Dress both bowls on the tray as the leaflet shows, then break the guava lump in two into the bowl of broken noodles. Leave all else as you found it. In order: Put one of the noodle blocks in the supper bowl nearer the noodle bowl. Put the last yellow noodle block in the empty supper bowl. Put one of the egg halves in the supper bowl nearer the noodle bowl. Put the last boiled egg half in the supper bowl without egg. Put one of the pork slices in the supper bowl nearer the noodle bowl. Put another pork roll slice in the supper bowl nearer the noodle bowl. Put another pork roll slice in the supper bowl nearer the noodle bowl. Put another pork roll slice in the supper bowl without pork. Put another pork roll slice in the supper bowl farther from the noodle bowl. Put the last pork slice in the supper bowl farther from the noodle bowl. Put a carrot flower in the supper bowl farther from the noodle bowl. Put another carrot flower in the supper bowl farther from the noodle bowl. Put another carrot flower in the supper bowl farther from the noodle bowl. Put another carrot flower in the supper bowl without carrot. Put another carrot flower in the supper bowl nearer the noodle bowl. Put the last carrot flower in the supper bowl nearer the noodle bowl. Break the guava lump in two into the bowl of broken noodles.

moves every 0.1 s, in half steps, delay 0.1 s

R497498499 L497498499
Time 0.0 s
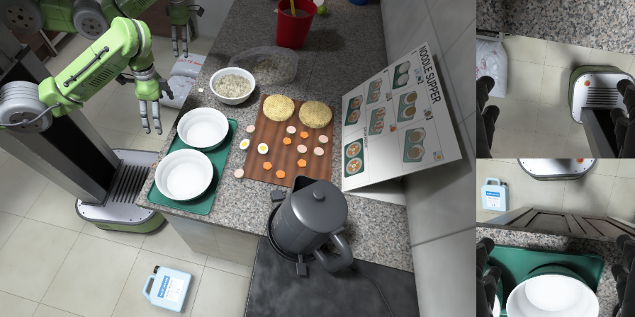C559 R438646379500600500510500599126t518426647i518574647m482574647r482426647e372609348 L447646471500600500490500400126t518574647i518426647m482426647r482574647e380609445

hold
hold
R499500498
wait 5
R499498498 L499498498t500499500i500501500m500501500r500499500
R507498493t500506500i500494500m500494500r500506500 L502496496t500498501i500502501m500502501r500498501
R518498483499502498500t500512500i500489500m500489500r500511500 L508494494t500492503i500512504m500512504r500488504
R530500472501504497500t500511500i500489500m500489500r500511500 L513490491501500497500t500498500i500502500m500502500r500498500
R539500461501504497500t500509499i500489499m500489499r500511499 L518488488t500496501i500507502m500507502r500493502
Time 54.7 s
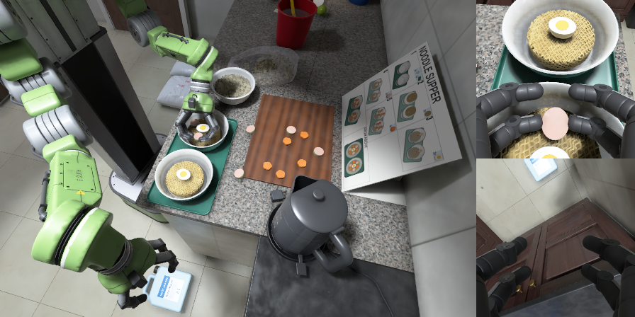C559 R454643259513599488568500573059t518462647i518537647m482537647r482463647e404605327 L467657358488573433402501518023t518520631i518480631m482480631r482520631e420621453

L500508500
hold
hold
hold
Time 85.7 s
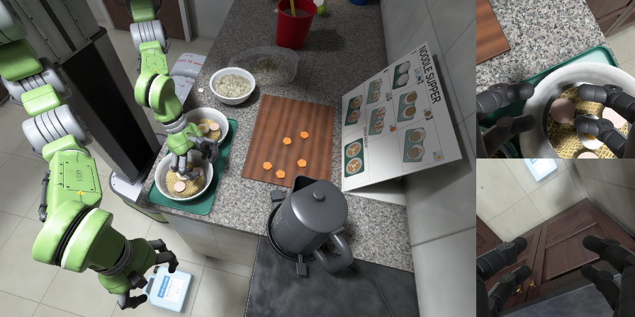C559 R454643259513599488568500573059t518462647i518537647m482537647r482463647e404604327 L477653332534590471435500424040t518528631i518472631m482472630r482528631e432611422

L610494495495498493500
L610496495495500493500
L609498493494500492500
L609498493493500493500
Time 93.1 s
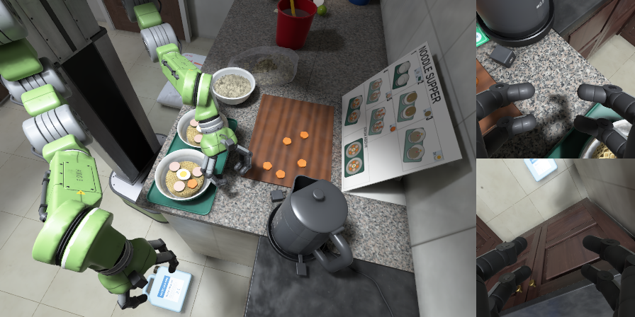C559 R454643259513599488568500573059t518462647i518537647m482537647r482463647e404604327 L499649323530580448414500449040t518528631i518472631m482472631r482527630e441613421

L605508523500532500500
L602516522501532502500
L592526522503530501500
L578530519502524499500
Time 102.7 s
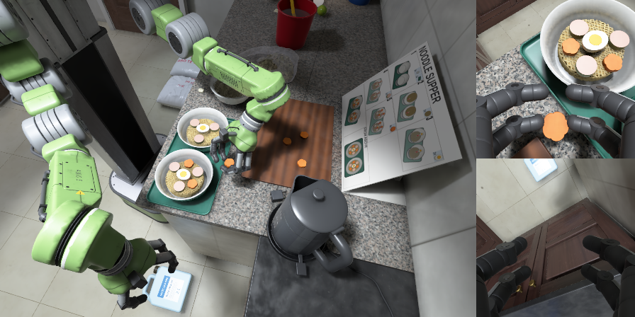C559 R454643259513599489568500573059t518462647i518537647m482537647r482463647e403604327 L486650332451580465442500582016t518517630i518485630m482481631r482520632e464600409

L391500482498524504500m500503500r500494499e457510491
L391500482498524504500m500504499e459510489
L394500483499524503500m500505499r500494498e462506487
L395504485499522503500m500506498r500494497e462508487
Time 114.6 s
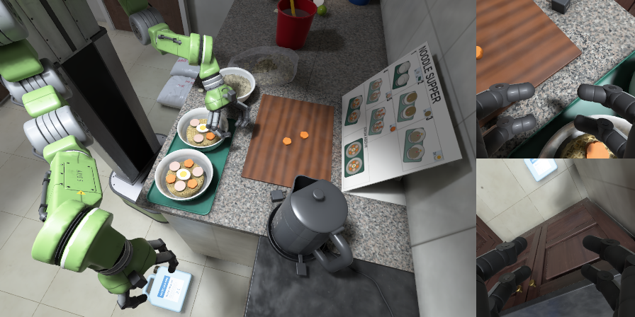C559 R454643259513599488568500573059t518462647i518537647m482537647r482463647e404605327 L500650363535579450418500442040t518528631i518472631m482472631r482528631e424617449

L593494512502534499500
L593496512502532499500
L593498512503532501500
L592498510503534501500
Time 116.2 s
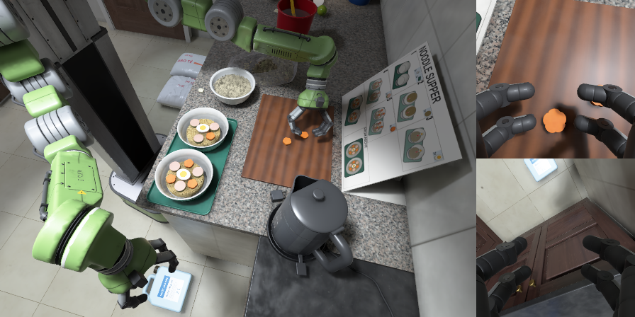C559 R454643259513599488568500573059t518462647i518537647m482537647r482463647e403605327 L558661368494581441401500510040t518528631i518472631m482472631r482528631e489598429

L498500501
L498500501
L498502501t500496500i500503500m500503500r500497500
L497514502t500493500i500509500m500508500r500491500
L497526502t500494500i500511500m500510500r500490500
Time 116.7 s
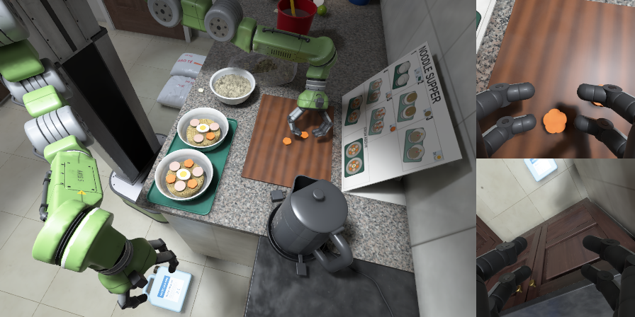C559 R454643259513599488568500573059t518462647i518537647m482537647r482463647e403605327 L558662368494581441400500510039t518527631i518472631m482473631r482527631e489599429

L498528504t500497500i500505500m500505500r500495500
L498520504t500499500i500504500m500505500r500496500
L497510502t500499500m500499500r500499500
Lt500498500m500501500r500499500
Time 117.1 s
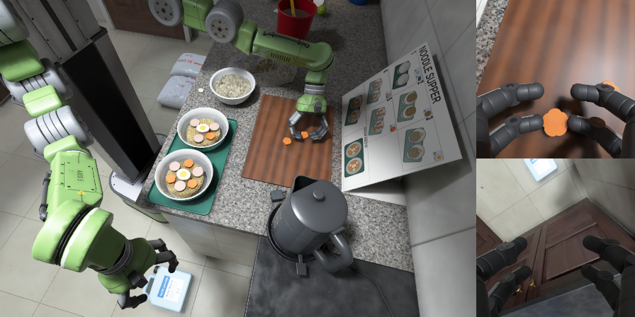C559 R454643259513599488568500573059t518462647i518537647m482537647r482463647e404605327 L558666368494581441400500510024t518521631i518481631m482480631r482520631e490600428

hold
Lt500499499i500504498m500505498r500496498
L497504502t500498498i500507497m500508497r500492497
L497502502t500496497i500509495m500510496r500490496
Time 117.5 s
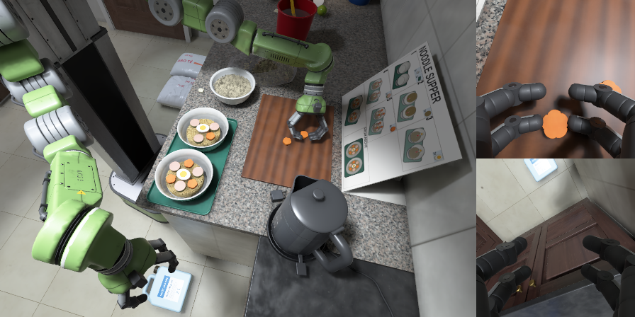C559 R454643259513599488568500573059t518462647i518537647m482537647r482463647e404605327 L558667368495581441400500510019t518519630i518484630m482480630r482520630e490600428

Re502498499 L495494503i500506497e497508499
L492482503t500498499e494506502
L485464503500500500500e482508502
L471452503502502499500i500500501
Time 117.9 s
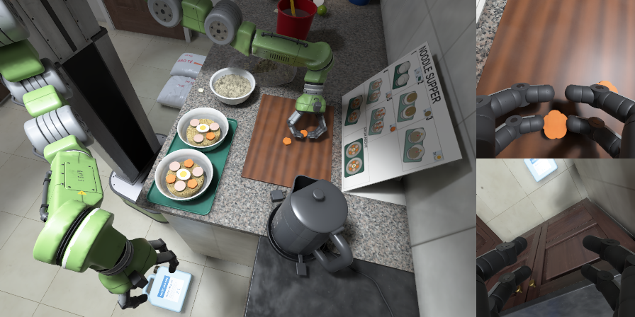C559 R454643259512599488568500573059t518462647i518537647m482537647r482463647e403605327 L558665368495581441400500509009t518516628i518491627m482481630r482519630e488601429

L447450507504504499500t500501503i500492504m500502501r500498501
L428452508507506500500
L412458509507506500500t500501502m500503501r500497501
L400468510508508502500
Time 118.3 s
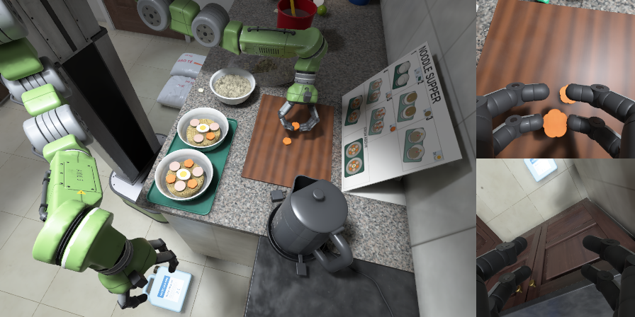C559 R454643259513599489568500573059t518462647i518537647m482537647r482463647e403604327 L546655370494583445401501512016t518517631i518485630m482480632r482520632e479605430

L394480512508508502500m500505499r500495499
L393488513510508500500r500495498
L393496513510508500500m500506497
L391500511510508500500r500494497
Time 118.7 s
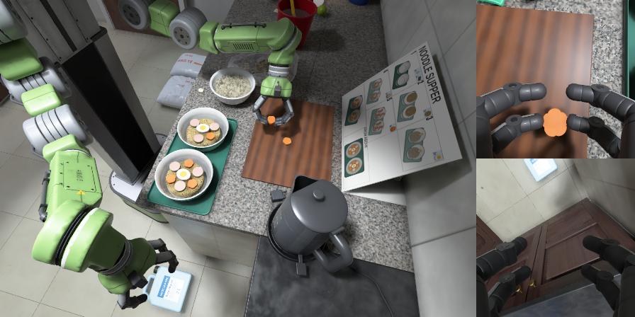C559 R454643259513599489568500573059t518462647i518537647m482537647r482463647e403604327 L524651372493587450401502516018t518517631i518483630m482480632r482520632e461609434

L391502511508508502500m500507497
L393502513508508502500m500507497r500493497
Re502498499 L393502513510508500500r500493497e431518523
L393502513510508500500m500508496
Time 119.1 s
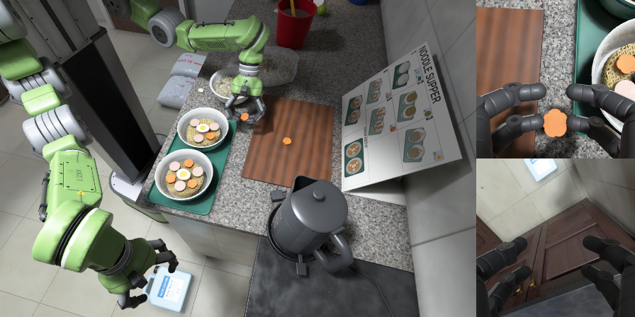C559 R454643259513599489568500573059t518462647i518537647m482537647r482463647e404604327 L502651375492590456402502521018t518517631i518483630m482481632r482519632e443611439

L393506513510508500500r500492496
L394506512508508502500
L403514511507506503500m500508496
L420520511504504502500m500509496r500491496
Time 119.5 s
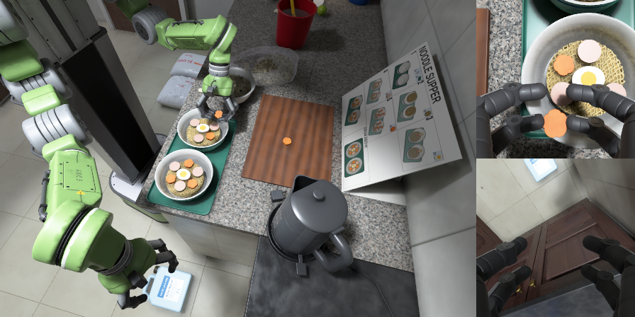C559 R454643259513599489568500573059t518462647i518537647m482537647r482463647e404604327 L481652377491592462403501525018t518517631i518483630m482481631r482519631e428614446

L451530507
L481536504m500509496
L495530503r500490495
L499520503m500510495
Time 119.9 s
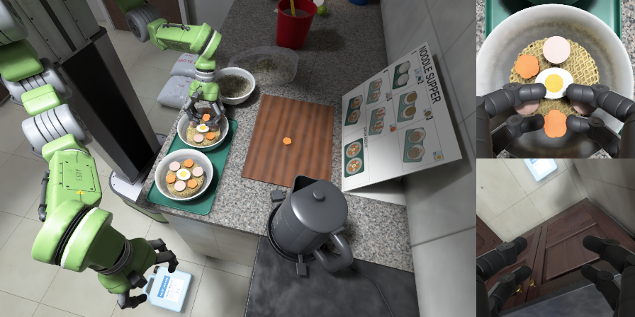C559 R454643259513599488568500573059t518462647i518537647m482537647r482463647e404604327 L472659378490593464404500526018t518517631i518483630m482481631r482519631e422615451

hold
hold
Lm500511495r500490495
hold
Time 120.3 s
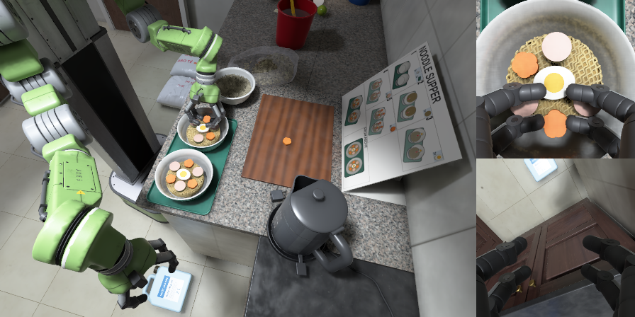C559 R454643259513599488568500573059t518462647i518537647m482537647r482463647e404604327 L472660378490593464404500526018t518517630i518483630m482481631r482519631e421616452

Lt500504500i500496500m500508495r500493496
Lt500509500i500491500m500501496r500499496
L498498501t500511500i500489500m500498496r500503497
Re500498500 L498494501m500496497r500504497e503510498
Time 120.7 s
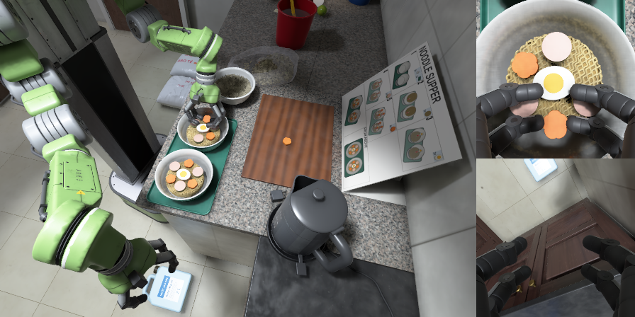C559 R454643259513599488568500573059t518462647i518537647m482537647r482463647e404604327 L472660378490593464404500527028t518523631i518478630m482481629r482519629e421616452

L498490501m500495499r500505499e505510497
L504480502t500501500m500495500r500505500
L513470498m500495503r500505503
L536470492498502501500m500496503
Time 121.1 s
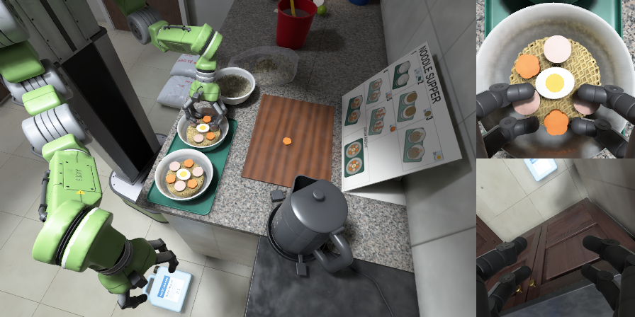C559 R454643259513599488568500573059t518462647i518537647m482537647r482463647e404604327 L473657378490593464404500527040t518528630i518472630m482475627r482525627e422617451

L561474487497504502500
L587480482494506502500r500501501
L603486478489506502500
L611492478487508502500
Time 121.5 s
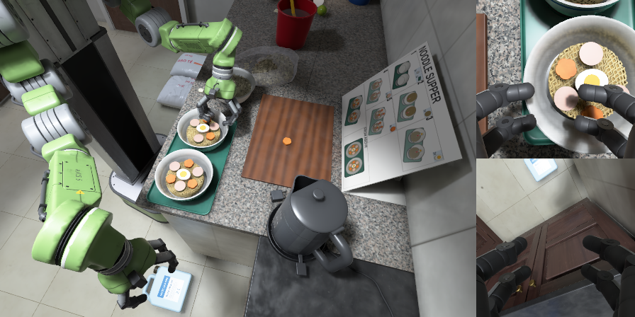C559 R454643259513599488568500573059t518462647i518537647m482537647r482463647e404604327 L487653375487591461405499530040t518528630i518472630m482472630r482528630e431614444

L611494478487508502500
L611496478487508502500
L611498478487508502500
L611504478487508502500
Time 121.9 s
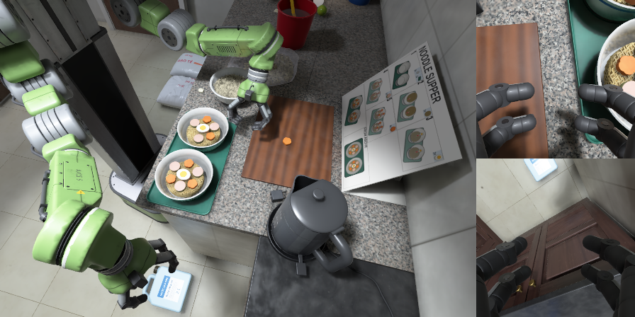C559 R454643259513599488568500573059t518462647i518537647m482537647r482463647e403604327 L510652369481587454407499536040t518528630i518472630m482472630r482528630e452611434

L610512476487508502500
L601520477488506501500
L587524482491506501500
L564530488494504499500
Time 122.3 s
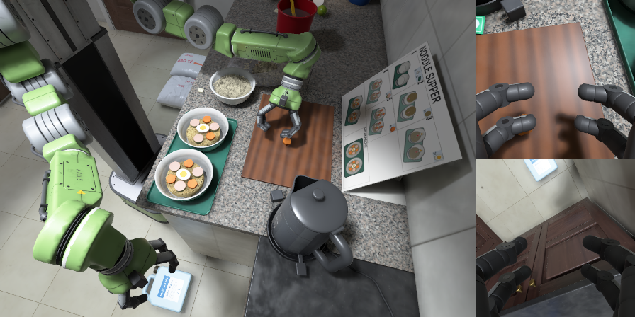C559 R454643259513599488568500573059t518462647i518537647m482537647r482463647e403604327 L532655364475582449409499542040t518528630i518472630m482472630r482528630e474604427

L543530492496500498500
L522526497
L509518499
L500512500
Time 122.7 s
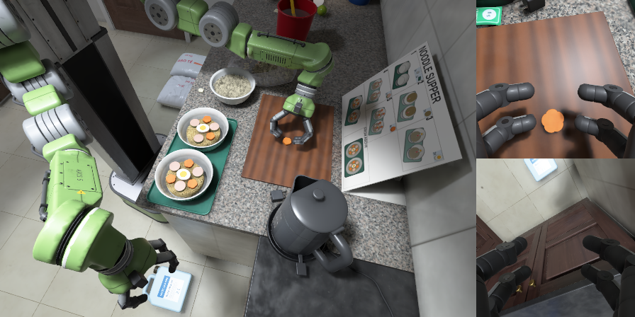C559 R454643259513599488568500573059t518462647i518537647m482537647r482463647e403604327 L540660362474581447410499543040t518528630i518472630m482472630r482528630e485600424

hold
L498500501
hold
L498502501t500497500i500503500m500502500r500498500e503490498
Re502494499 L497514499t500491500i500508500m500508500r500492500e505496497
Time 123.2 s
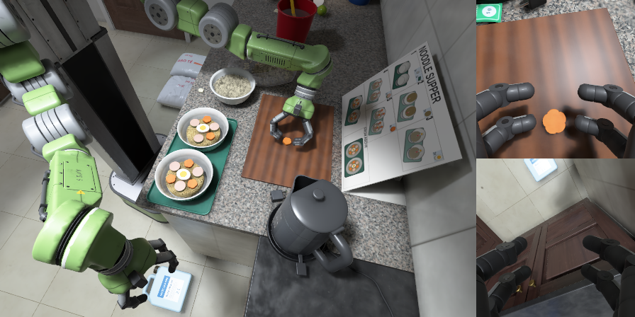C559 R454643259513599488568500573059t518462647i518537647m482537647r482463647e403604327 L541661362475581447410500543040t518528630i518472630m482472630r482528630e485601424

L496526498t500499500i500501500m500501500r500499500
L494530499t500498499i500504499m500504499r500496499
L499518498t500499500i500503500m500503500r500497500
L498510501i500505500m500504500r500495500
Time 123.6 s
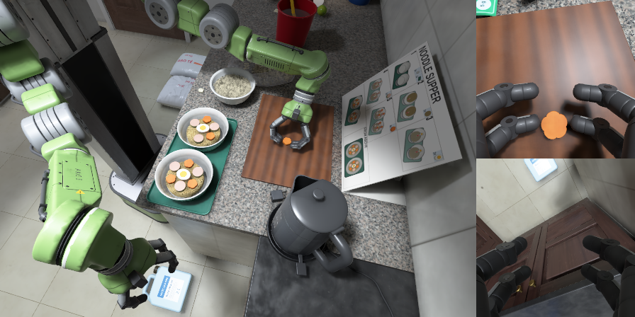C559 R454643259513599488568500573059t518462647i518537647m482537647r482463647e403603327 L540666361474581447410500543033t518524630i518476630m482476630r482524630e486602424

Lt500497501i500504501m500504501r500496501
Lt500496501i500504501m500504501r500496501
Lt500497500i500503500m500501500r500495500
Lt500497500m500499500r500501500
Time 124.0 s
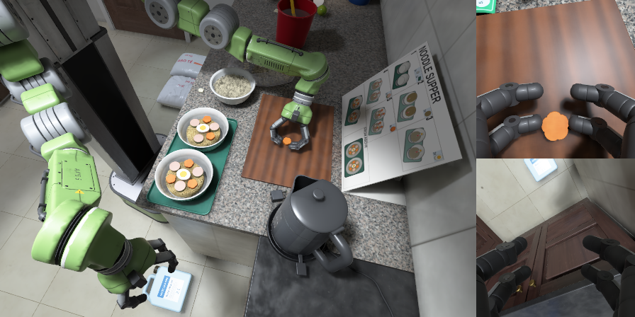C559 R454643259513599488568500573059t518462647i518537647m482537647r482463647e403603327 L540667361475581447410500543024t518520631i518481631m482479631r482521631e486602424

L497502502t500501499i500503499m500503499r500496499
L497494502t500499498i500506497m500507497r500493497
L492482503t500497497i500508496m500510496r500490496
L482466502500502500500
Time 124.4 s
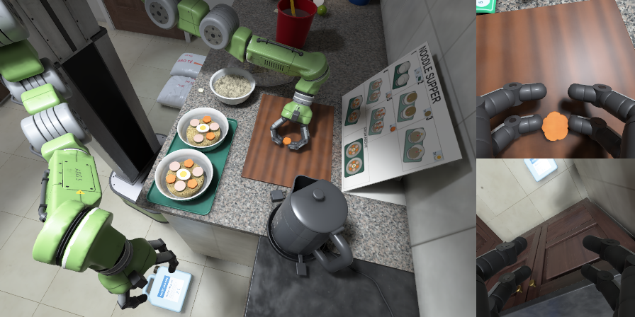C559 R454643259513599488568500573059t518462647i518537647m482537647r482463647e403603327 L540667361475581447410500543018t518519630i518484630m482480630r482520630e486602424

L471454503499506498500
L450450505498512501500
L430450504498520501500i500499500
L414458505499524503500t500501500m500507497r500493497
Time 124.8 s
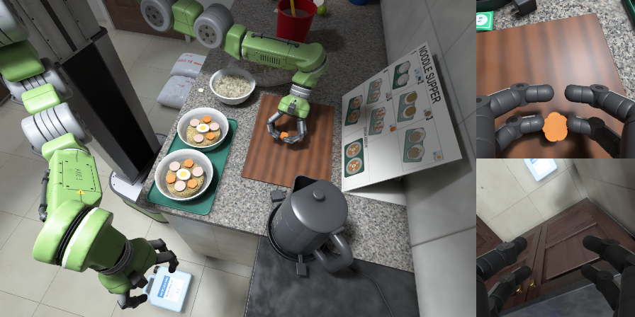C559 R454643259513599488568500573059t518462647i518537647m482537647r482463647e403603327 L535659362473581448411501546009t518515628i518490627m482481630r482519630e480602425

L404466508498526504500t500502503i500493504m500502501r500498501
L397476510498528504500i500493504r500497501
L396486508499530503500m500503501e447508507
L396494508499530503500r500496500e448512506
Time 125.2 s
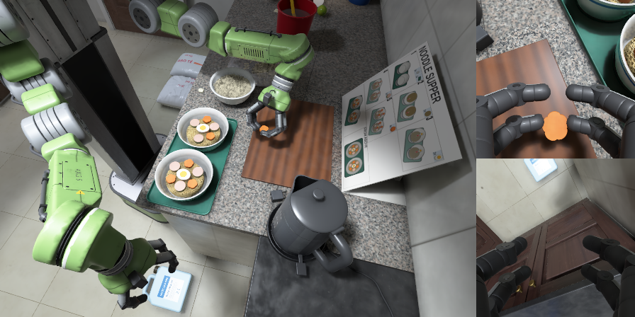C559 R454643259513599489568500573059t518462647i518537647m482537647r482463647e403603327 L515651363465580452421501561015t518517630i518486630m482480631r482520631e468603427

L395498509498528504500m500505499r500495499
L394500507499528506500m500505498
L394500507501530504500m500506497r500494498
L395500509501530504500
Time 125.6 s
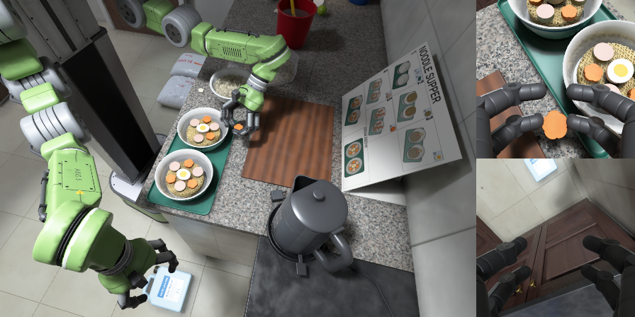C559 R454643259512599489568500573059t518462647i518537647m482537647r482463647e403603327 L494650365456580459434501575018t518517631i518483631m482480632r482519632e456605430

Re502498499 L396500511498528504500m500507497e450514512
L393502510498528504500m500507497r500493497
L395506509501526504500
L405512507501520504500m500507496
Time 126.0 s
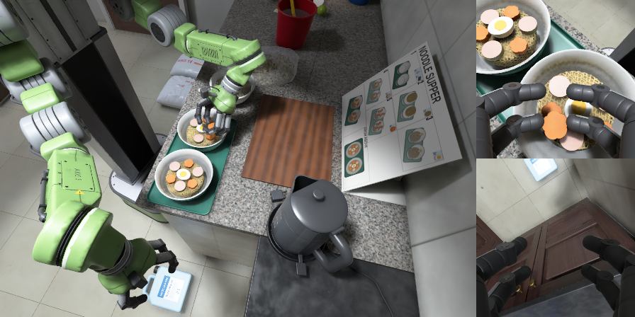C559 R454643259512599489568500573059t518462647i518537647m482537647r482463647e403603327 L472651366448579468450501586018t518517631i518483631m482481632r482519632e444607434

L422520507499512503500m500508496r500492496
L453528506m500508496
L478534503m500508496
L496530501r500492496
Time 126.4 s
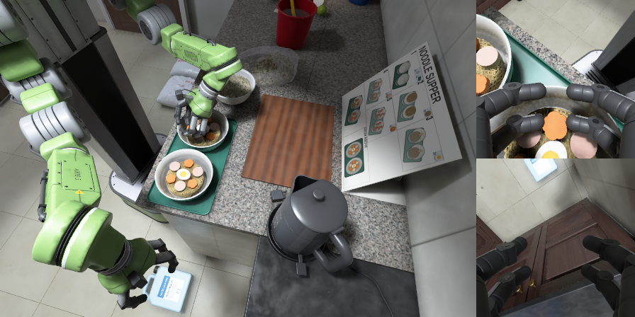C559 R454643259513599489568500573059t518462647i518537647m482537647r482463647e403602327 L456654368444579474458500591018t518517631i518483631m482481631r482519631e436609438

L499520503m500509496
L499508503r500491496
Lm500509496
hold
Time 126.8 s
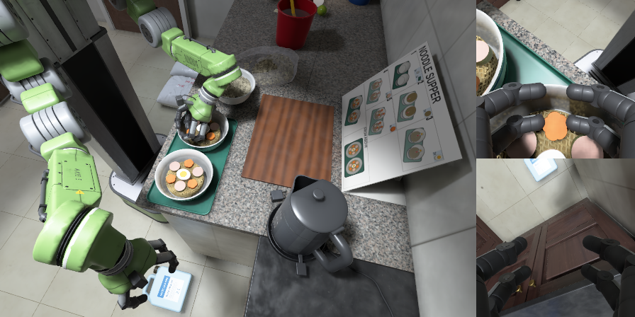C559 R454643259513599488568500573059t518462647i518537647m482537647r482463647e403602327 L456659367444578474458501591018t518517631i518483631m482482631r482519631e436611438

hold
Lm500510496r500490495
Lt500503500i500497500m500506496r500493495
Lt500509500i500491500m500500497r500499496
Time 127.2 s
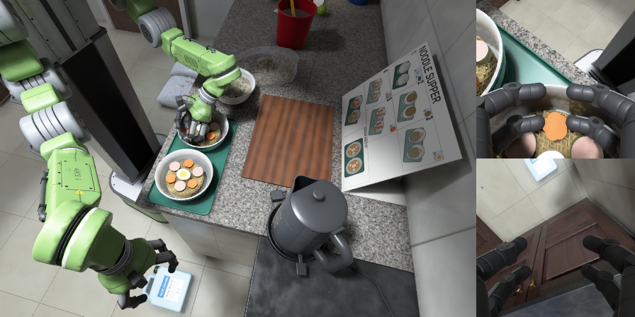C559 R454643259513599488568500573059t518462647i518537647m482537647r482463647e403602327 L456659367444578474458500591018t518517631i518483631m482482631r482519631e436611438

L499498503i500491500m500498497r500501497
L499494503m500497498r500503498e503504498
Re502500499 L498490501m500497499r500503499e503508498
L498484501m500497500r500504500e503502498
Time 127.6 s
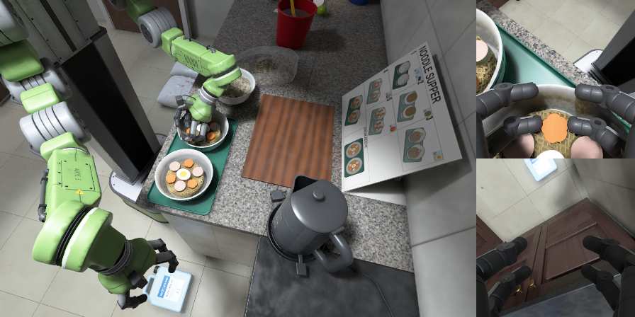C559 R454643259513599488568500573059t518462647i518537647m482537647r482463647e403603327 L456658368444578474458500591035t518526631i518475631m482479628r482520628e436612438

L498476501m500496502r500504502e503494498
L499464503500502500500r500504503e505490497
L499454503500500500500m500497502e503490498
Re502498499 L500462500502488496500e495502503
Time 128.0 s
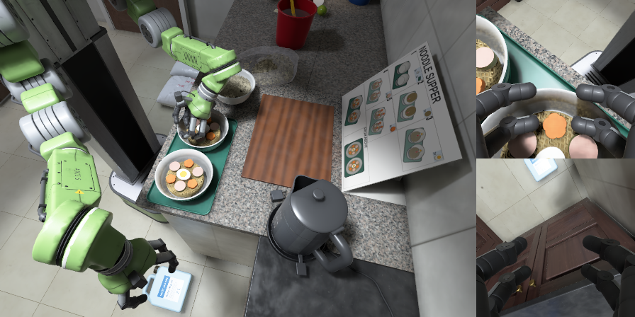C559 R454643259513599488568500573059t518462647i518537647m482537647r482463647e403602327 L456654368444578474458500591037t518526631i518474631m482475629r482525629e436611438

L500478500504476492500
L499488498506468491500
L499492498506466491500
L499496498506468491500
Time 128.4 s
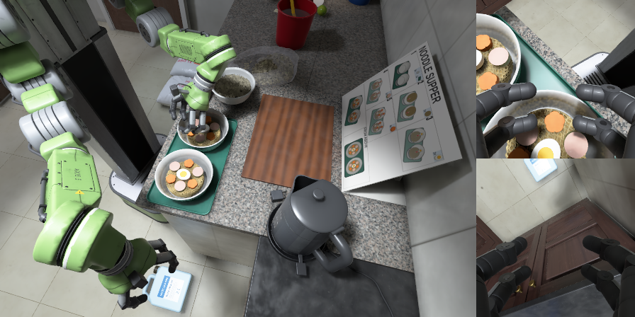C559 R454643259513599489568500573059t518462647i518537647m482537647r482463647e403602327 L456648367452582468446500584037t518526631i518474631m482474630r482526631e433612440

L502498499507472493500
L502498499504480495500
L500500500502486496500
hold
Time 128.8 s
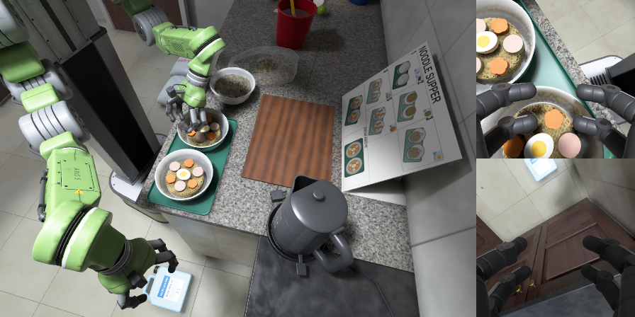C559 R454643259513599488568500573059t518462647i518537647m482537647r482463647e403602327 L457648366463585463430500571037t518526631i518474631m482474630r482526631e429614444

hold
L499498503500500500500
hold
B500500501
B499500508
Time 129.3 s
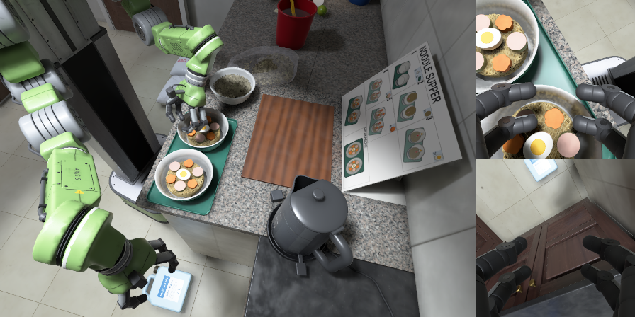C559 R454643259513599488568500573059t518462647i518537647m482537647r482463647e403602327 L457648366465586463428500569037t518526631i518474631m482474630r482526631e429614444

B497500521
B494500536
B492500550
B490500561
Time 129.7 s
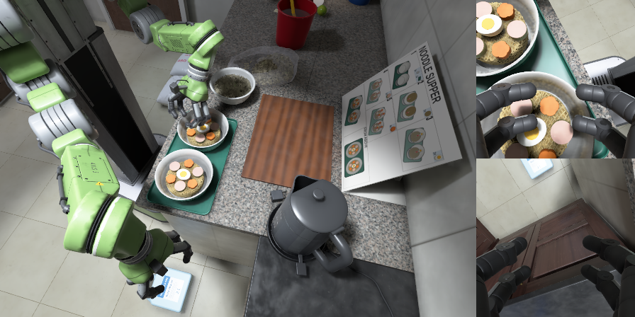C559 R464643265513599490563500578059t518462647i518537647m482537647r482463647e407602329 L459648372468586461423500564037t518526631i518474631m482474630r482526631e426614447

B489500569
B488499574
B488499575
B488499573
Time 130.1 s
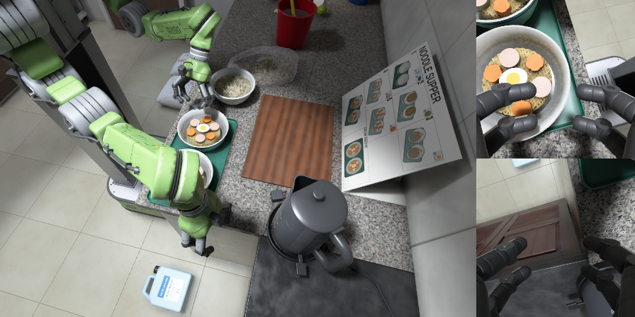C559 R488643287515599492546500589059t518462647i518537647m482537647r482463647e419602337 L461648390476586455412500547037t518526631i518474631m482474630r482526631e415614456

B489500567
B491500558
B493500547
B495500533
